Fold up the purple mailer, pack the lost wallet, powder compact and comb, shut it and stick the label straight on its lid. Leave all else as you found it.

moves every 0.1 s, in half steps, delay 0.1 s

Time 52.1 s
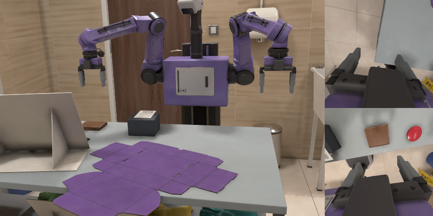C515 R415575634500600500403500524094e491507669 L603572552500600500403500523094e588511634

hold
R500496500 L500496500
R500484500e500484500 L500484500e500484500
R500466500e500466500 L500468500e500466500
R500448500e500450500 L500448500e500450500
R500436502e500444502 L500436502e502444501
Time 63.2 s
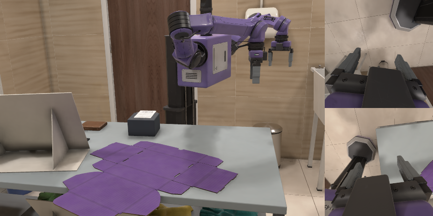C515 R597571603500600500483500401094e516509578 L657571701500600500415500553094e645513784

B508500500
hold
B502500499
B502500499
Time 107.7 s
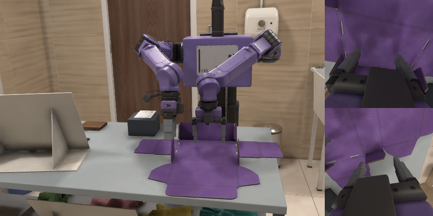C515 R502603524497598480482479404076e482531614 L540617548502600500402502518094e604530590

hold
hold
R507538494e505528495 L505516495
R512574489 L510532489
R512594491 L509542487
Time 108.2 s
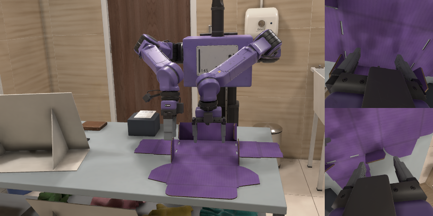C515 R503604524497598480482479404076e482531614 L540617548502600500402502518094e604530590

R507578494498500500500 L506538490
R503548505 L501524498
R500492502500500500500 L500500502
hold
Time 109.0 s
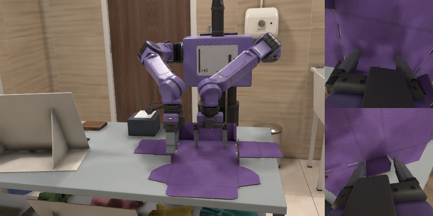C515 R504615523496598480482480404076e485538612 L541622547502600500402502518094e604533589

R502504516 L500506498
R506506533500500500503 L500512498
R507496544504500499500 L500514498
R507482544510498498507
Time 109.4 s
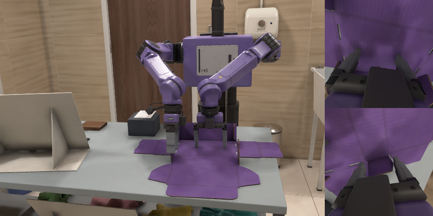C515 R504615525496598480482479404077e483536613 L541622547502600500402502518094e604533589

R508474548518498498500
R511466551524498496514
R511460553528500495500
R511458553528500495500e491486506
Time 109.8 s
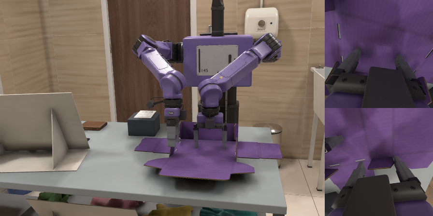C515 R506611533497599486483485403092e480531615 L541622547500600500402500519094e604534589

R512468555528500495500e493486506
R512474557530500495500e493492506
R510484557530500495500
R510492555530500495500
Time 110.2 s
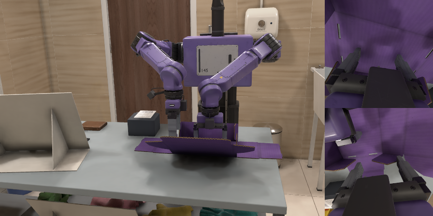C515 R507604541500600499482499402092e478527617 L541622547500600500402500519094e604534589

R506502540521498495503
R504506524
hold
hold
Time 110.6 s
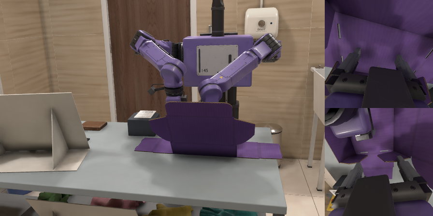C515 R509601548502599510483510402094e477526618 L541622547500600500402500518094e604534589

hold
hold
hold
R507516537510508499500
R513522569514512499500
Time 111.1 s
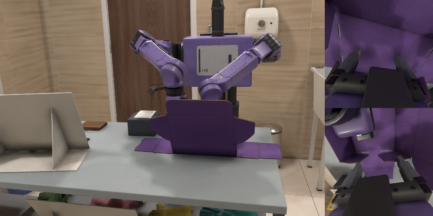C515 R509601549502599511483511402094e477526618 L541622547500600500402501518094e604534589

R512528571508512498500
R505532544496508501500
R498530509490504502500
R495528489488502503487
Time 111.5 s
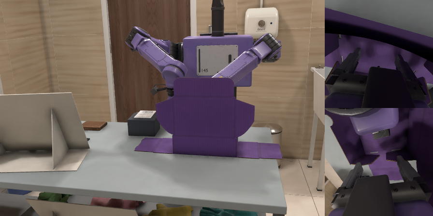C515 R511604558503599510477511403094e472523621 L541622547501600500402501518094e604534589

R494532483484500504500
R493534479477500506484e484502510
R492536485479500507500e487502507
R496530491487500505491e491506504 L503506497501500496500
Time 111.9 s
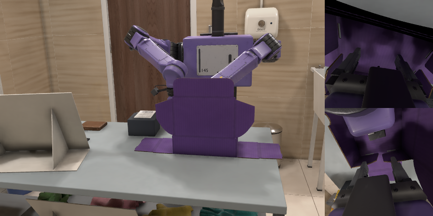C515 R510605555501600500476500403063e471521623 L541622547501600499402501518094e604534589

Re498508499 L507472496501502498500
R500526498 L513432495501504498483
L516394492500504500500
L522382490500504502478
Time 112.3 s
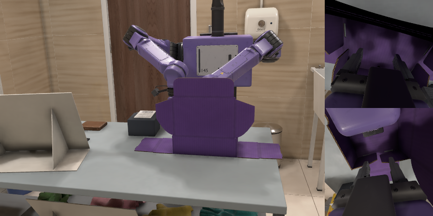C515 R510606555499600495476495403053e469521624 L542616547501600500402501519077e605531589

L538392486503504503500e557438506
L561408480503506503500e573448502
L589438476e590464498
L606464471503506503500
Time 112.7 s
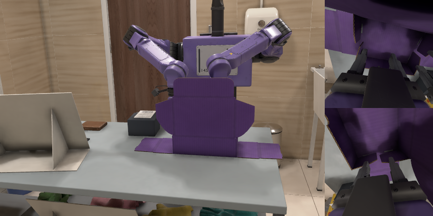C515 R510606555499600495476495403053e469521624 L549598545499600500402499522060e614520590

L618486468503504503500
L620498468503506503500
L622502467
L620506468503506503500e595508509
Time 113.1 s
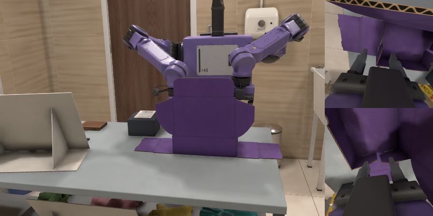C515 R510606555498600495476494403053e469521624 L569595541497600500403497525060e631516591

L620510468e594514511
L616520469503504503500
L600544473500504502500
L579574478501506504500
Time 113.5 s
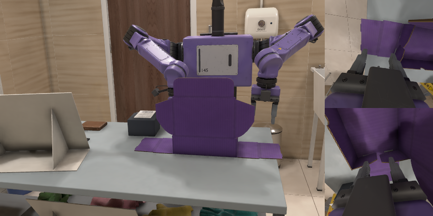C515 R510606555498600495476494403053e469521624 L589596536494600501404494527060e646517593

L546602484
L522610490503504503500e509556485
L505584495
L499546496500502500500
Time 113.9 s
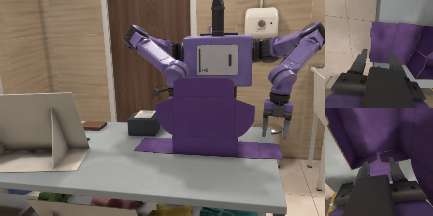C515 R510606555498600495476494403053e469521624 L597612535492600502405492530060e652524592

hold
hold
hold
hold
hold
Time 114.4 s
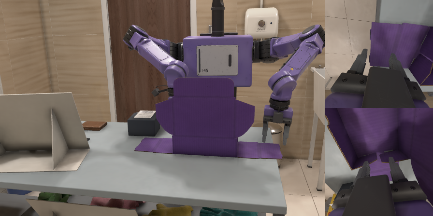C515 R510606555498600495476494403053e469521624 L597615535493600502405492531060e652527591

hold
L498506492
L496506491
hold
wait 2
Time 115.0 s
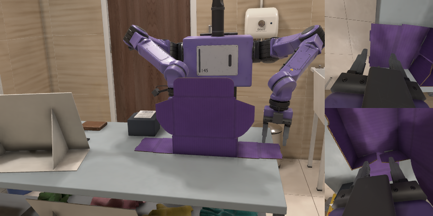C515 R510606555499600495476495403053e469521624 L597615534493600502405492531060e651528591

L499506496
L500524498
L500542500
L500548500
L498540499
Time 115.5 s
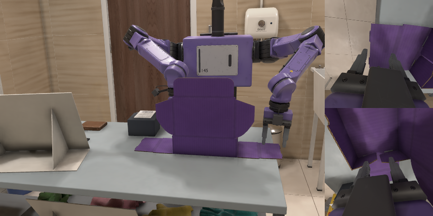C515 R510606555499600495476494403053e469521624 L597618534493600502405492531060e651529590

L491524498
L484512500
L484500500
L489492499499500502500
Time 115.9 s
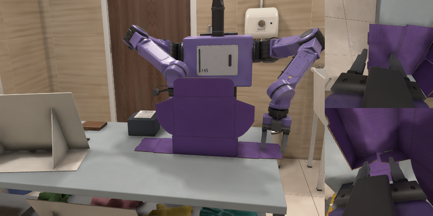C515 R510606555498600495476495403053e469521624 L596623535493600502405492530060e649531589

L491490498487498507500
L491492496474498513500e544484520
L491494496465496515500e554480526
L491496498463496516500
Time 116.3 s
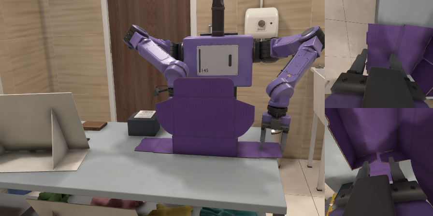C515 R510606555498600495476495403053e469521624 L596622535490599496405492530061e652529591

L491496498472496513500
L491498498486494510500
L493498496498484509500
L492498492504474507500
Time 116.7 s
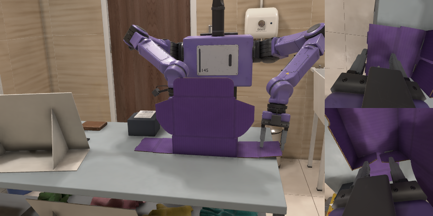C515 R510606555498600495476495403053e469521624 L595621534484596478405491529061e658526594

L492492494505478503500
L492486494501486498500
L487472499501496496500
L484460500
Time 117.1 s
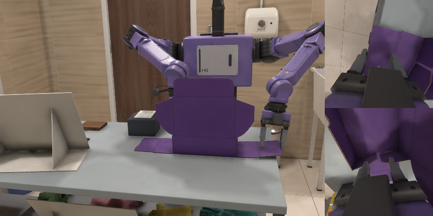C515 R510606555498600495476495403053e469521624 L595619534485596477402489518061e657524594

L476450502e498478507
L470446503500500500500e496478507
L462448505
L458454506
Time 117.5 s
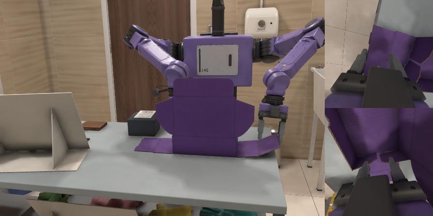C515 R510606555498600495476495403053e469521624 L593612534487596477402490517061e656520595

L452458508
L452464506
L460476504
L479490499502502500500
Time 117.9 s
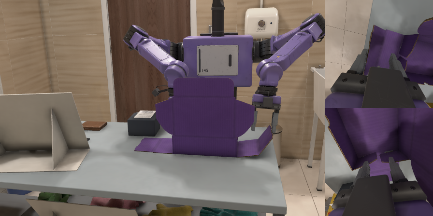C515 R510606555499600495476495403053e469521624 L586604536487596477402491517060e653516596

L520510491513508493500
L564526482523516486495e516534490
L593542475532514482500e517546487
L602550472532510482460e511548485
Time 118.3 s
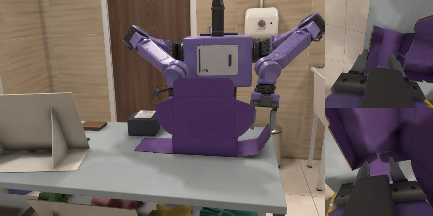C515 R510606555499600495476495403053e469521624 L588604536489598482402493520055e652517595

L598564473527504483460e505546486
L585568477517502487487
L558556483510500491500
hold
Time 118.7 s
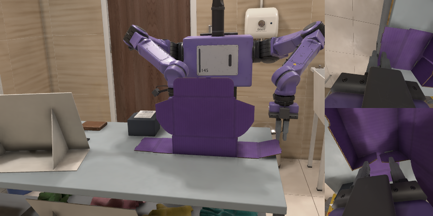C515 R510606555499600495476495403053e469521624 L604613532498600499403498524012e654525592

hold
hold
hold
hold
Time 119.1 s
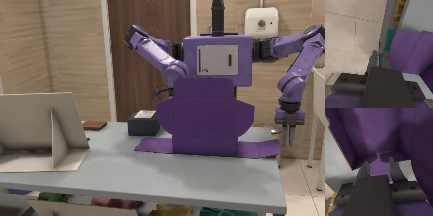C515 R510606555499600495476495403053e469521624 L608616531500600500403500524012e654527592

L493520498
L489534499
L484536500500500502500
L480522501502500508500
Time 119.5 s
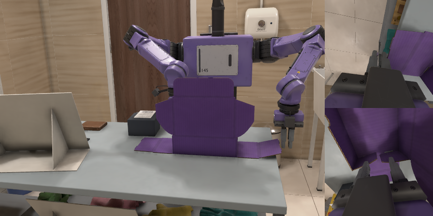C515 R510606555499600495476495403053e469521624 L607619531500600500403500524012e653528591

L482504501503500514500
L484490500505500521500
L484484500506500525500
L482480501507500527500
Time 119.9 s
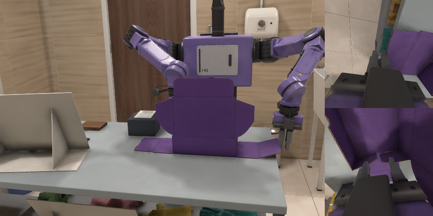C515 R510606555499600495476495403053e469521624 L605620532492600502403491523012e654529591

L476476502508500531500
L468470504509500535500
L460474506509500537500e529526507
L452482508508500533500
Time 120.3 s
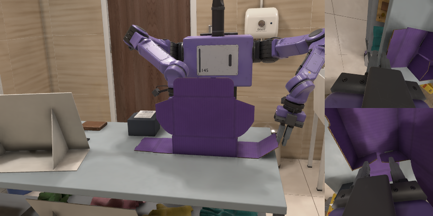C515 R510606555499600495476495403053e469521624 L602615533474596506406473523012e659531593

L445490510506500523500
L439490511503500514503
L437480512503500503500
L437468512501500496507
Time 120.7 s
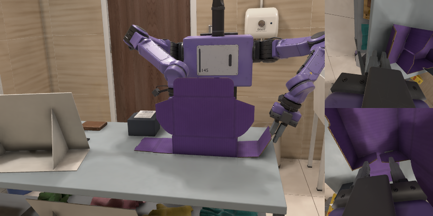C515 R510606555499600495476495403053e469521624 L593612535461592509411460522012e661534594

L435456512497500488500
L433454513497500486514
L433460513e461470491
L433470513501500498510
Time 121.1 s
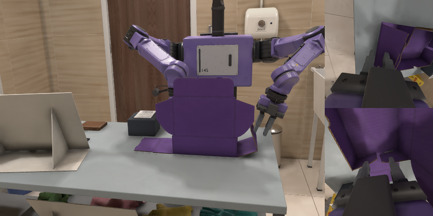C515 R510606555499600495476495403053e469521624 L583605537467594508409466522026e655528592

L433486513502500510500
L433498513505500519521
L433508511507500527500
L438512509507500527500
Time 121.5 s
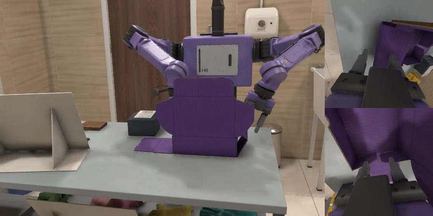C515 R510606555499600495476495403053e469521624 L572602540462592509411461521056e651527591

L458512504507500521500
L478508501
hold
L497504497500500500500
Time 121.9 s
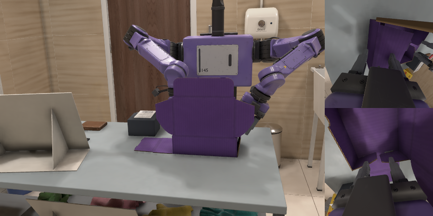C515 R510606555499600495476495403053e469521624 L566603541451587512416450520057e650531590

hold
hold
L482508494489496499500
L469514491478492495500
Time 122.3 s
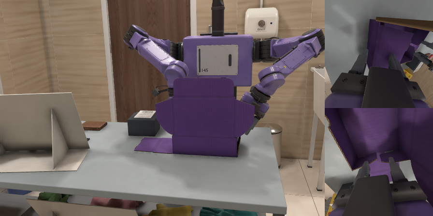C515 R510606555499600495476495403053e469521624 L566603541451587511416450520057e650531590

L461520491468488489500e478466501
L465524490465486482505e464452503
L475524492466488478500e456448505
L483522492470490479506
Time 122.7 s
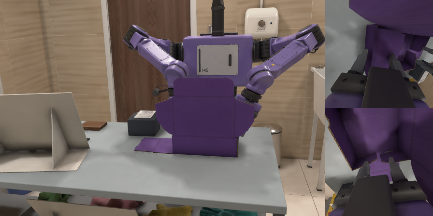C515 R510606555499600495476495403053e469521624 L560606541457590493411459522062e647526590

L492520492474492480500
L494522491476494479500
L495528489471494476500
L499532486465494474500
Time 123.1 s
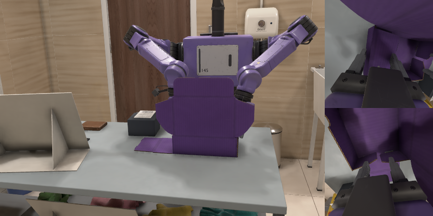C515 R510606555499600495476495403053e469521624 L559608540468592477406474524065e639518591

L504532483461494475500
L510530481459494477493e385448535
L514524480460496481500
L516520482466498486491
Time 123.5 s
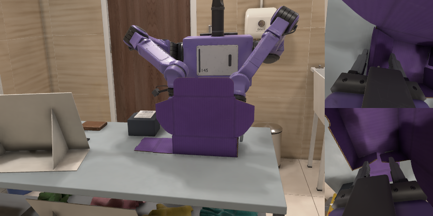C515 R510606555499600495476495403053e470521624 L560613538482588456403492524058e622508595

L515516484476500487500
L514514488487500489492
L514512490493500489500
R496524499 L515508492498500492492
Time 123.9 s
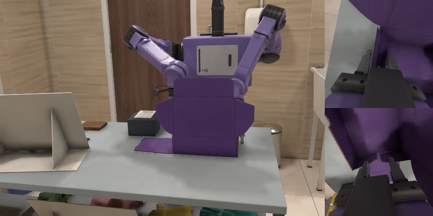C515 R510606555499600496476495403053e470521623 L562615536488582444403502524041e611505599

R498516499508500498500 L513506493
R498510499514500497500 L509504494502500501494
R500502498 L507502494501500506500
R500498498 L507500494502500508493
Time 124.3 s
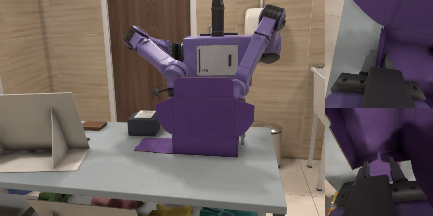C515 R510606555500600499476499403053e470521623 L564616536489582444403504524028e611505599

L503502497
R500500500 L496500499501498504500
L492502502
hold
